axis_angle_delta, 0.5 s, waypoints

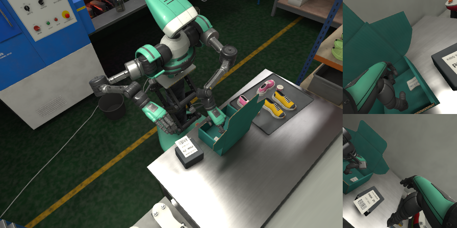R 421 -420 1202, 25 4 -97, 95 18 25, 96, tips 15 -12 123, 21 106 124, 4 106 125, -13 107 122, -28 104 102. L 525 -177 1013, 0 0 -100, -100 2 0, 31, tips 16 -15 107, 16 -78 108, 6 -44 74, -9 -40 66, -21 -39 60. Base. Camera 941 -730 2065, -50 34 -79, 66 74 -10

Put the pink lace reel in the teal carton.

right position: 0.0 0.0 0.0; thumb: 0.0 0.0 0.0; index: 0.0 0.0 0.0; ring: 0.0 0.0 0.0; little: 0.0 0.0 0.0
left position: -0.7 0.4 2.3; rotation: 0.48 0.88 0.05 0.4; gripper: 3.1; thumb: 0.0 0.0 0.0; index: 0.0 0.0 0.0; middle: 0.0 0.0 0.0; little: 0.0 0.0 0.0
base: 0.0 0.0 0.0
